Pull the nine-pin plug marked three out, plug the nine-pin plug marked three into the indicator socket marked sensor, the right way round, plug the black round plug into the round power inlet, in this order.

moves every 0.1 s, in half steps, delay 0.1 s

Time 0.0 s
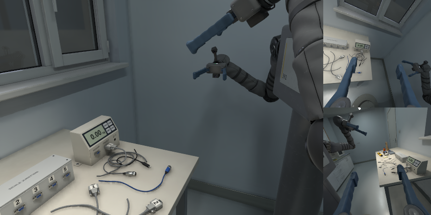C519 R553545497455510411411503545124e654582547 L529501403445552566562472574124e555526302

hold
L498500501
L494500506501500497500
L485502514502502496500
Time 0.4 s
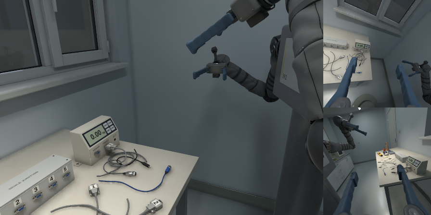C519 R553545497455510411411503545124e654582547 L528501403445552566562472574124e554526302

L475504525505502492500e485502514
L465508538506504487500e479502520
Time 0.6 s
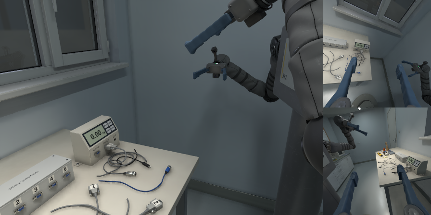C519 R553545497455510411411503545124e654582547 L527501405447552566562470573124e553526304

L454514550507504484500e471500530
L442522565507506481500e465502538
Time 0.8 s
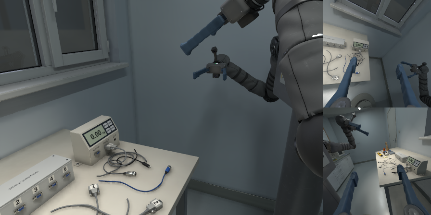C519 R553545497455510411411503545124e654582547 L523502409450553568561466572124e551526306

L430532577506504480500e460502546
L421546589506502475500e456500554
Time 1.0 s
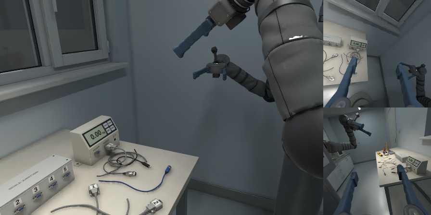C519 R553545497455510411411503545124e654582547 L518504414454555570560462570124e548526309

L413564599503502475500e453498560
L407584608500500474500e452498566
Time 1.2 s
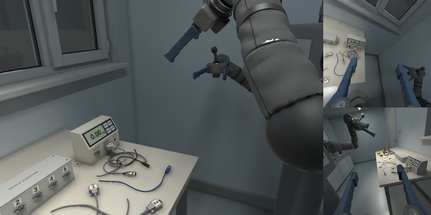C519 R553545497455510411411503545124e654582547 L511508422459558570557456569124e544526314

L404604614497498476500e451496573
L404626614491494478500e452492577
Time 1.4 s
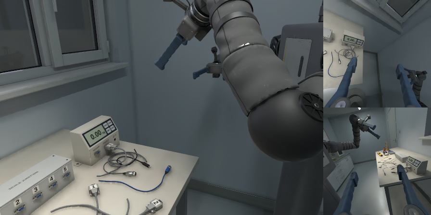C519 R553545497455510411411503545124e654582547 L504516431464561570554453569124e540526320

L405644612487492482500e454490581
L407662603482492486500e458486583
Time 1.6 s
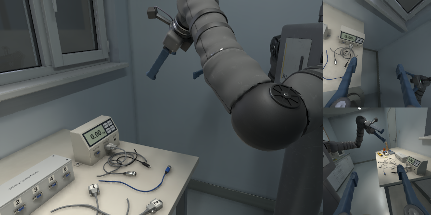C519 R553545497455510411411503545124e654582547 L496527441466566567550452572124e536525326

L410674590478490490500e460484584
L411682572473490495500e465482583
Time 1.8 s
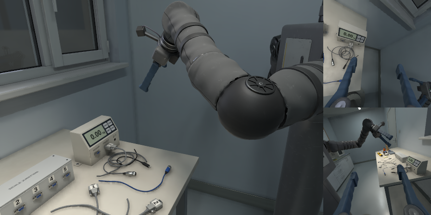C519 R553545497455510411411503545124e654582547 L488540449468571563547454576124e532524333

L414684551471488502500e468482581
L413678531469490507500e473480578
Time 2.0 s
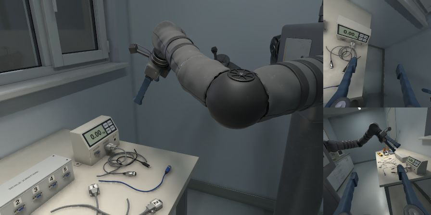C519 R553545497455510411411503545124e654582547 L481555454467576556544460580124e530522340

L415664511470490512500e478478575
L416648494469492515500e482478570
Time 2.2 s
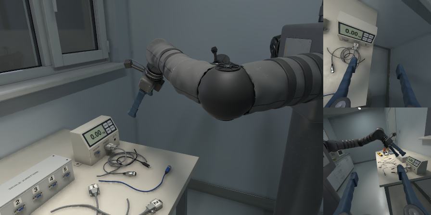C519 R553545497455510411411503545124e654582547 L474569456464580548543468585124e528521346

L417628481469492519500e485478566
L421606472469494519500e488480560
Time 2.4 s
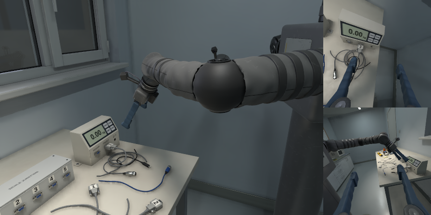C519 R553545497455510411411503545124e654582547 L468580455459582541542477588124e526519352

L427586466472496520500e491480553
L433564464477498519500e494482544
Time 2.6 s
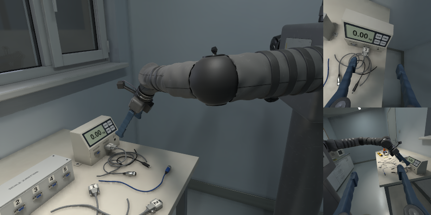C519 R553545497455510411411503545124e654582547 L462588453455583533542487590124e525517356

L441548466482498516500e496484535
L454532472485498514500e498488527
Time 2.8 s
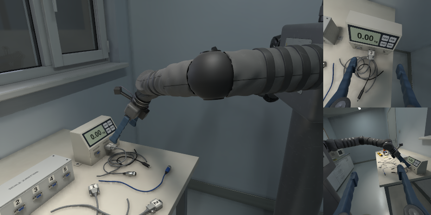C519 R553545497455510411411503545124e654582547 L457593450451582529542494590124e525516359

L468520480489500509500e498492520
L484512489
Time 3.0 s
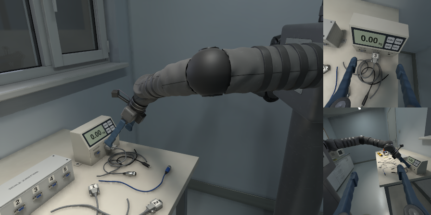C519 R553545497455510411411503545124e654582547 L453595448448581526542498591124e525515361

hold
L496502498
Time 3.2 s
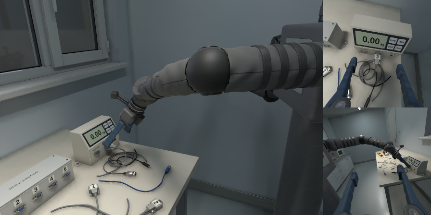C519 R553545497455510411411503545124e654582547 L453595447447581525542500591124e525515362

hold
hold
hold
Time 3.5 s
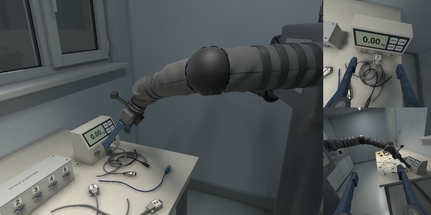C519 R553545497455510411411503545124e654582547 L452595447447581525542500591124e525515362

L486522508500500500460
L474542514500498500460
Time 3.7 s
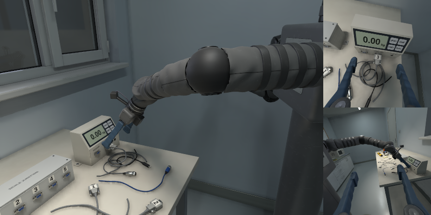C519 R553545497455510411411503545124e654582547 L452596447447581525542500591124e525516362

L467556518500498500460
L466554517
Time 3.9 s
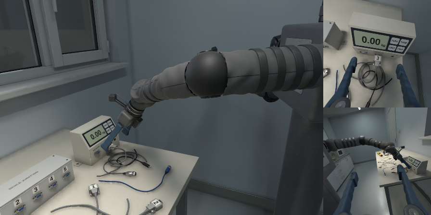C519 R553545497455510411411503545124e654582547 L449600449448582524542500591115e525519366

L472546515501500502460
L476536510501500502461
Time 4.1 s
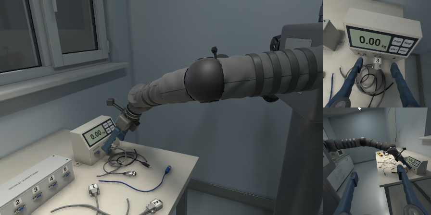C519 R553545497455510411411503545124e654582547 L447605450448582524542500591075e525523369

L485522507
hold
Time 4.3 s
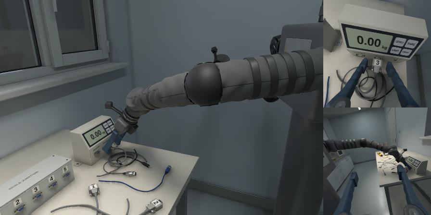C519 R553545497455510411411503545124e654582547 L445607451447581525542500591050e525525371

hold
hold
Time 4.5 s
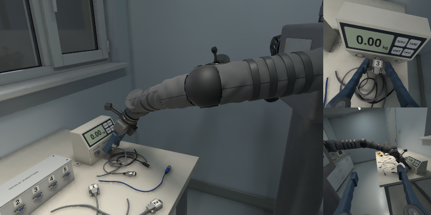C519 R553545497455510411411503545124e654582547 L445607451447581525542500591050e525526371

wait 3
L500500500498500501460
L500500500498500501460
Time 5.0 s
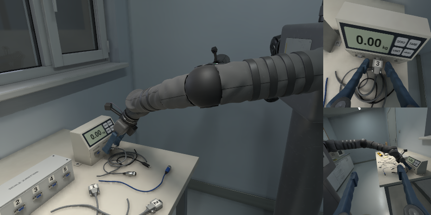C519 R553545497455510411411503545124e654582547 L445607451447581525542500591050e525526371

L500500500500500500460
hold
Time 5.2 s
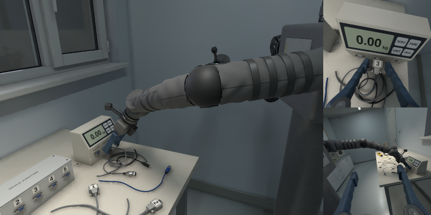C519 R553545497455510411411503545124e654582547 L445607451447581524542500591050e525526372

hold
L500500500500500500463
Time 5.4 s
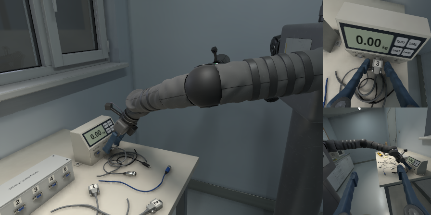C519 R553545497455510411411503545124e654582547 L445607451447581525542500591031e525526372

hold
hold
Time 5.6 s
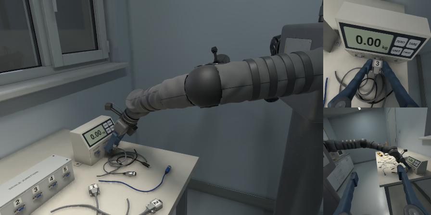C519 R553545497455510411411503545124e654582547 L445607451447581525542500591030e525526372

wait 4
L503500498
L510500496
L515500493
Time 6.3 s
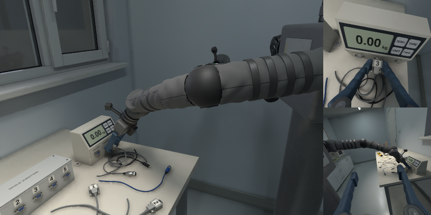C519 R553545497455510411411503545124e654582547 L445607451447581525542500591030e525526371

L521500492
L526498489
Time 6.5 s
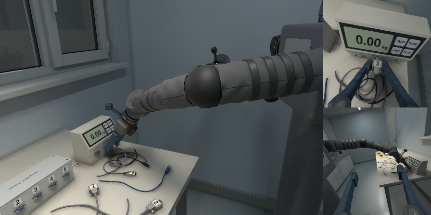C519 R553545497455510411411503545124e654582547 L445607451446581525542500591030e525525371

L529492486
L523466488
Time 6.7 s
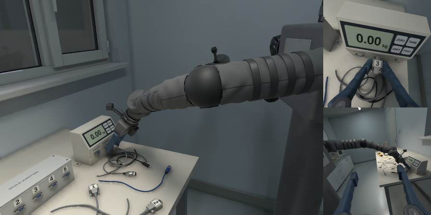C519 R553545497455510411411503545124e654582547 L447607450446581524542500591030e525524368

L514440489
L505424482
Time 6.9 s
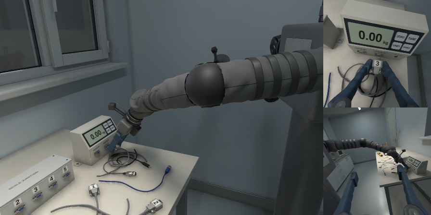C519 R553545497455510411411503545124e654582547 L449605449446581524542500591030e525522366

L497424469
L485448453e501460460
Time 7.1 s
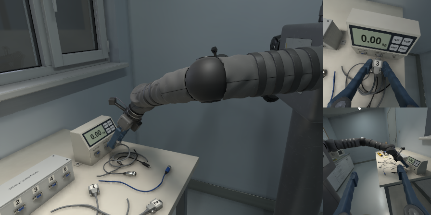C519 R553545497455510411411503545124e654582547 L449598447446581524542500591030e525517363

L476476439
L470516441
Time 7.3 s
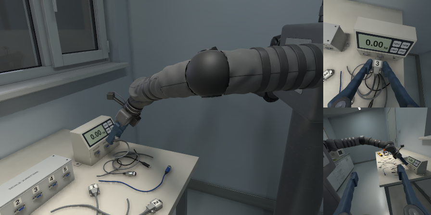C519 R554545497455510411411503545124e654582547 L448594444447581524542500591030e525515359

L469548451
L474568469
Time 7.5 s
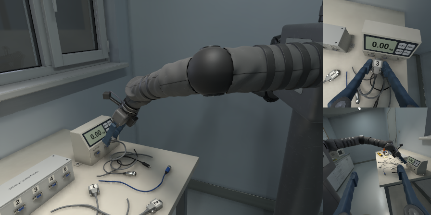C519 R553545497455510411411503545124e654582547 L446595439447581524542500591030e525517357

L479570485
L483558496
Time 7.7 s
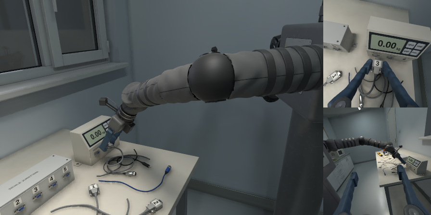C519 R553545497455510411411503545124e654582547 L443601436447581525542500591030e526521358

L485538502
L489520502
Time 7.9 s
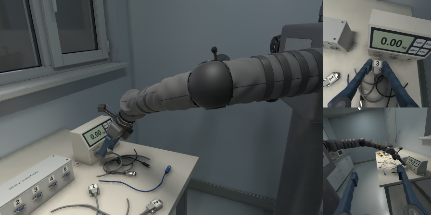C519 R553545497455510411411503545124e654582547 L442606436447581524542500591030e526524359

hold
hold
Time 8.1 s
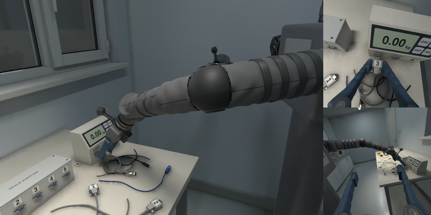C519 R553545497455510411411503545124e654582547 L441607436447581524542500591030e526525360

hold
L497502502
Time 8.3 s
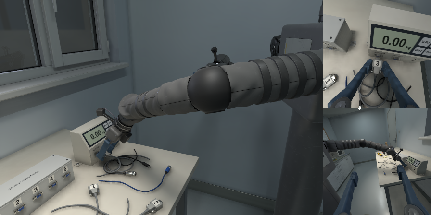C519 R553545497455510411411503545124e654582547 L441607436447581524542500591030e526525360

L492502505
L489500505
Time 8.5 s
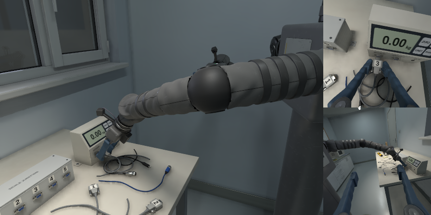C519 R553545497455510411411503545124e654582547 L441608437447581524542500591030e526525361

L489500505
L489498505
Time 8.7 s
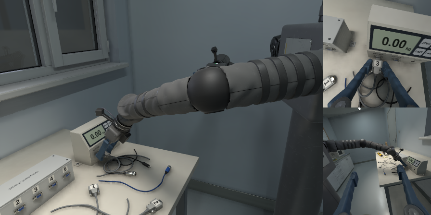C519 R553545497455510411411503545124e654582547 L440607437447581524542500591030e526525362

L485500507
L484500508
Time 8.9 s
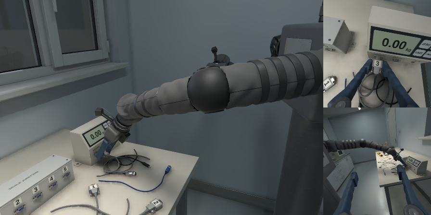C519 R554545497455510411411503545124e654582547 L440607437447581524542500591030e526525362

L479500508
L478500509
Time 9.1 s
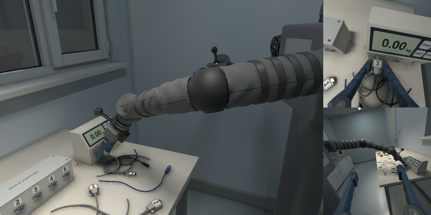C519 R554545497455510411411503545124e654582547 L439607437448582524541500591030e526526363

L476498510
hold
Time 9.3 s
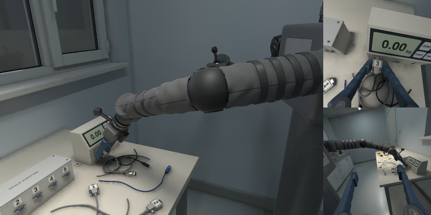C519 R554545497455510411411503545124e654582547 L438607438448582524541500591030e526526364

hold
L489500505
L494500501
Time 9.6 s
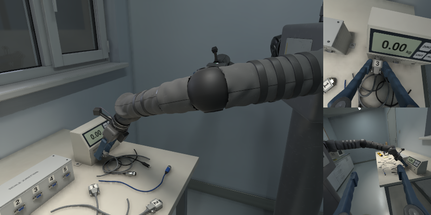C519 R554545497455510411411503545124e654582547 L438607438448582524541500591030e526526364

L500500500
L503500498
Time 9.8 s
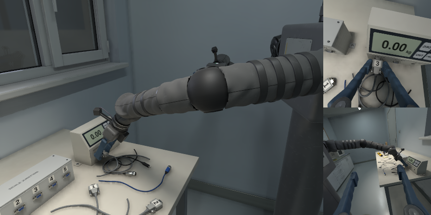C519 R554545497455510411411503545124e654582547 L438607438447582524541500591030e525526364

hold
L504500500
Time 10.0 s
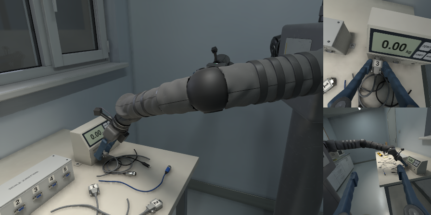C519 R553545497455510411411503545124e654582547 L438607438447581524541500591030e525526363

hold
hold
hold
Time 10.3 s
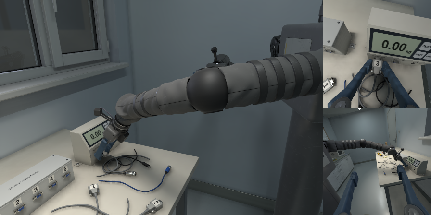C519 R553545497455510411411503545124e654582547 L438607438447581524541500591030e525526363

L502500499500500500514
L500500500
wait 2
